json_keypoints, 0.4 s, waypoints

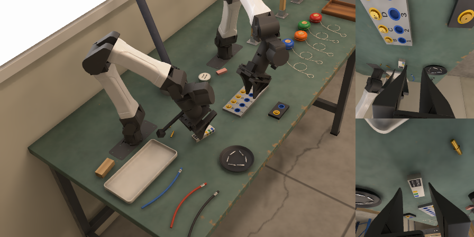R 253 -180 37, 11 39 -91, -96 28 0, 54. L 349 37 102, -15 -56 -82, 97 -22 -2, 31. Camera 903 -954 1081, -49 53 -69, 78 61 -9
{"right": {"points": [239.0, -227.1, 146.4, 288.1, -190.2, 36.8, 217.0, -169.7, 36.9]}, "left": {"points": [366.4, 104.0, 200.0, 373.2, 31.5, 101.4, 323.9, 42.9, 102.6]}}

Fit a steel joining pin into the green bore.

{"right": {"points": [241.2, -220.5, 126.3, 289.3, -184.9, 16.0, 218.2, -164.3, 16.5]}, "left": {"points": [366.2, 104.2, 200.0, 373.2, 31.6, 101.4, 323.8, 42.9, 102.5]}}
